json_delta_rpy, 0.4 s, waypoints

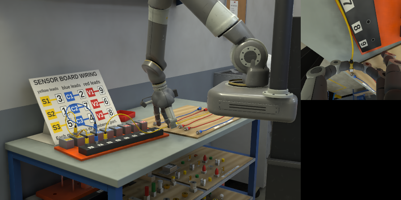R 394 -148 60, -21 -20 -96, 61 -79 3, 7, tips 0 -15 158, 30 96 176, 0 15 159, -30 94 176. Base. Camera -159 1385 506, 38 -90 -20, -92 -39 1

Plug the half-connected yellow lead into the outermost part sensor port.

{"arm": {"position": {"x": 54.8, "y": 43.4, "z": 63.8}, "rotation": {"roll": 0.0, "pitch": -0.2, "yaw": -5.0}, "grip": 0.00, "thumb": {"thumb_x": 0.0, "thumb_y": 5.0, "thumb_z": -3.0}, "index": {"index_x": 0.0, "index_y": -0.8, "index_z": 0.6}, "middle": {"middle_x": 0.0, "middle_y": -9.0, "middle_z": -5.0}, "ring": {"ring_x": 0.0, "ring_y": 0.1, "ring_z": -0.1}}}
